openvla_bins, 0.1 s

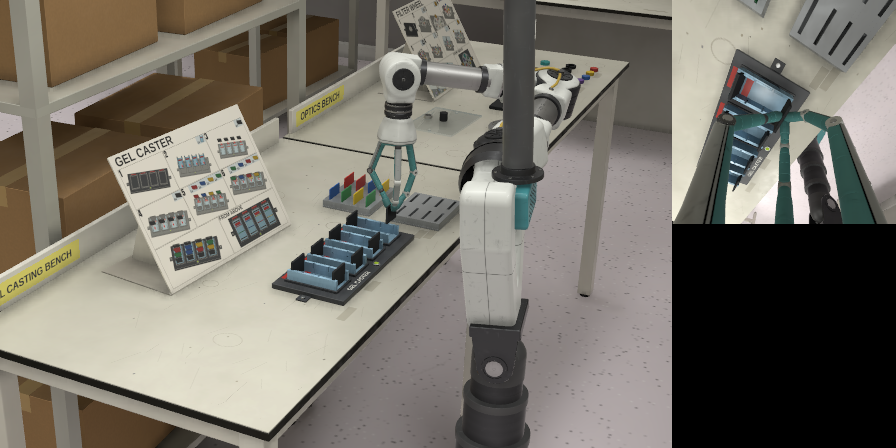R 125 -40 2446, -4 94 35, 89 19 -41, 0, tips 0 -9 198, 4 3 198, -3 3 199. Base. Camera 1953, 1 -91 -41

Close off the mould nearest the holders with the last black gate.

128 129 128 128 128 128 58 128 128 128 128 128 128 128 128 128 128 128 128
